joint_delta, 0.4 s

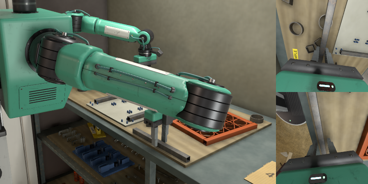R joints 75 62 -95 131 -108 81 -27, 408 -253 894, -1 0 -100, 99 14 -1, 36. L joints 91 39 -100 88 -90 81 -36, 656 224 958, 1 1 -100, -100 -9 -1, 19. Torso joints 665. Base. Camera -190 -1064 1422, 50 80 -33, 85 -53 1

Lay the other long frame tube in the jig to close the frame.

R499498500498500500500464 L498460491590488490645481 T498 B500500500
